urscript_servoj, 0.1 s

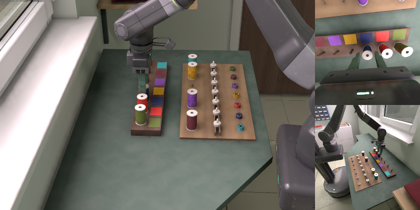R joints 19 52 74 0 54 -25, 580 -244 84, 0 0 -100, -11 99 0, 43. Torso joints 414. Camera 309 893 813, 16 -81 -57, -98 -18 -2
servoj([0.3254, 0.9038, 1.2901, 0.0023, 0.9503, -0.4378])
rq_move(155)
set_torso([0.414])

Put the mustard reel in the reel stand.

servoj([0.3444, 0.8649, 1.2857, 0.0023, 0.9936, -0.4565])
